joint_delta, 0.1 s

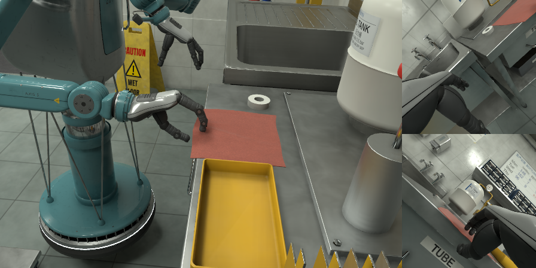R joints -31 32 20 122 25 -5 12, 424 -402 860, 71 0 -70, 70 1 71, 34, tips 15 22 124, 21 71 126, 4 70 125. L joints 68 5 -92 123 24 -115 103, 345 -34 863, 0 0 -100, -100 0 0, 96, tips 15 12 123, 21 -106 124, 4 -106 125. Torso joints 271. Camera 474 -1013 1241, -5 84 -54, 100 8 4

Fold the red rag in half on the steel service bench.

R539509491492500471503501t500500500i500501500m500502500
